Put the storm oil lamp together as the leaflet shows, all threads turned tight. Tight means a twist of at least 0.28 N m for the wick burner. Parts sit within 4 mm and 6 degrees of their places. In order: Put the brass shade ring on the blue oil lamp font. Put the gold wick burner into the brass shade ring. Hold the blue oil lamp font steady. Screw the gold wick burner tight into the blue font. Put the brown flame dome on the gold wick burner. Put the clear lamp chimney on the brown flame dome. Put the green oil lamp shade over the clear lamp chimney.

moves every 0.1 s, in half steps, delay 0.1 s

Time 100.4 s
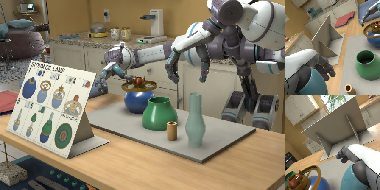C516 R468612682558545432424500435119t521467640i530649641m506649642e479614846 L537578568499600501598501482067t521486654i533399655m509399655e661564594

L514516470
L506508488
hold
hold
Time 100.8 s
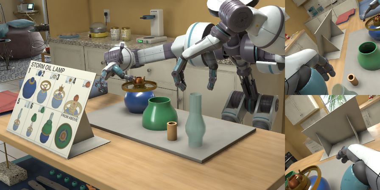C516 R468612682558545432424500435119t521467640i530649641m506649642e479614846 L540581561500600500598501482067t521485654i533398655m509398655e661567593

hold
L498510502t500498500i500502500m500503500
L495520503t500495500i500505500m500505500
L495538505498498498500m500505500
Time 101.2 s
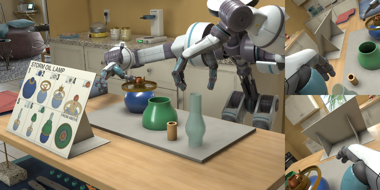C516 R468612682558545432424500435119t521467640i530649641m506649642e479614846 L540583561500600500598500482065t521485654i533399655m509400655e662568593

L495550505t500496500i500505500m500504500
L497558503t500499500i500501500
L498554500t500493499i500503500m500504499e512520499
L500538500t500498500i500501500m500501500
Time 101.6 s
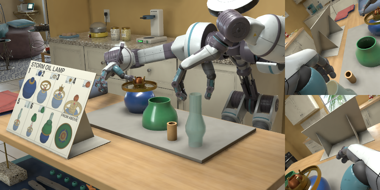C516 R468612682558545432424500435119t521467640i530649641m506649642e479614846 L539591562501600499599499483056t522481654i533404655m509404655e663572593

L500518502t500496500i500503500m500502500
L500508502t500502500i501500500m500499500
L500502500
Li500499500
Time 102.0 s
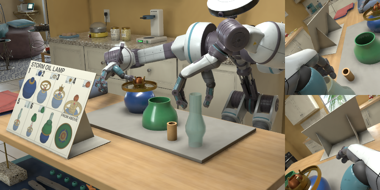C516 R468612682558545432424500435119t521467640i530649641m506649642e479614846 L539597562500600499599499483051t522477653i534406655m509406654e665573593

Lt500498500i500502500m500502500
Lt500494500i500506500m500506500
Lt500491500i500509500m500509500
Lt500489500i500511500m500510500
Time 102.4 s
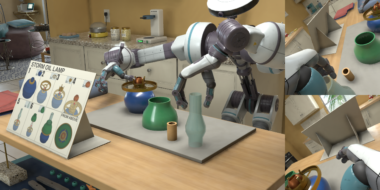C516 R468612682558545432424500435119t521467640i530649641m506649642e479614846 L539597562500600499599500483049t522477653i534408655m509408654e665573593

Lt500490500i500507500m500510500
Lt500498499i499501499m500501499
Lt500492498i499502499m500502498
Lt501486496i499505498m500505497
